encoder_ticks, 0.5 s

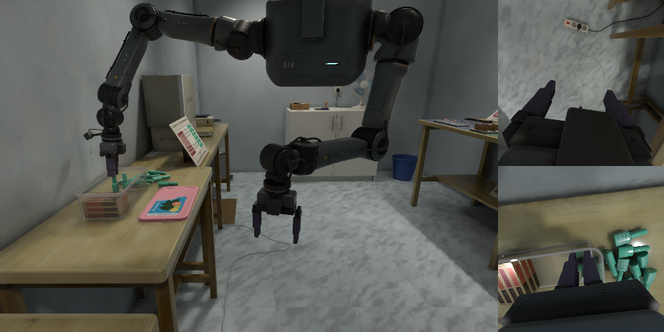R joints -34 110 -34 89 -20 11 -11, 249 -702 83, 4 -11 -99, -93 -38 1, 14. L joints 8 -6 -38 86 -1 -96 39, 390 -38 14, 0 0 -100, 0 -100 0, 94. Torso joints 440. Base. Camera 1043 107 408, -91 -30 -29, -31 95 -1
1661,3295,1665,3062,1822,2168,1921,14,2135,1978,1611,3032,2041,952,2497,94,440,0,0,2048

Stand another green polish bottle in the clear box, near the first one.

1660,3293,1667,3058,1821,2176,1919,20,2135,1978,1611,3033,2041,952,2497,94,440,0,0,2048
